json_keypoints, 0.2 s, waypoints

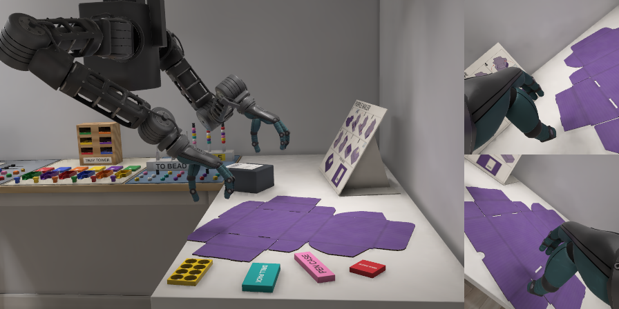R 326 -412 98, 9 4 -99, 99 14 10, 63, tips 15 7 124, 21 85 125, 4 86 125, -12 86 122. L 455 -78 162, 11 -5 -99, -98 16 -12, 65, tips 15 -7 124, 21 -86 125, 4 -88 125, -12 -87 122. Base. Camera 565 -1689 422, -14 98 -17, 99 13 -5
{"right": {"points": [314.4, -417.0, 217.1, 284.7, -417.3, 93.6, 366.8, -405.9, 101.9], "thumb": [15.1, 7.4, 124.4], "index": [21.0, 85.4, 125.4], "middle": [4.0, 86.2, 125.4], "ring": [-12.5, 86.5, 121.7]}, "left": {"points": [442.1, -72.2, 281.2, 413.8, -71.0, 157.1, 497.0, -84.2, 167.0], "thumb": [15.2, -7.1, 124.4], "index": [21.0, -85.9, 125.4], "middle": [4.0, -88.0, 125.4], "ring": [-12.5, -87.1, 121.7]}, "base": [0.0, 0.0, 0.000]}

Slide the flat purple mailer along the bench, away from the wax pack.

{"right": {"points": [350.6, -460.2, 208.7, 333.8, -459.5, 83.4, 409.2, -439.5, 98.6], "thumb": [15.1, 9.9, 124.6], "index": [21.0, 83.7, 125.3], "middle": [4.0, 86.1, 124.4], "ring": [-12.5, 84.5, 121.7]}, "left": {"points": [429.2, -79.8, 250.3, 419.5, -81.2, 125.2, 487.7, -102.1, 141.5], "thumb": [15.2, -11.1, 124.4], "index": [21.0, -82.9, 125.4], "middle": [4.0, -86.0, 125.4], "ring": [-12.5, -84.3, 121.7]}, "base": [-0.1, 0.0, 0.000]}
